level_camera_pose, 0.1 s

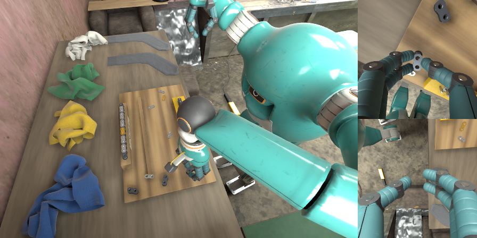R 77 321 641, 0 100 0, -98 0 -21, 18, tips 0 -18 145, 12 17 146, -12 17 147. L 37 497 207, 2 100 -2, -66 3 75, 9, tips 0 14 145, 12 -13 146, -12 -13 146. Base. Camera 550, 0 79 61, 100 -1 0
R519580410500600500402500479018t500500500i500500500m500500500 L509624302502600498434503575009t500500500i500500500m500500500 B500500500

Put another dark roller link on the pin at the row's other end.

Rt500499500 L510619309502600499413502550000t500493497i500506498m500506498
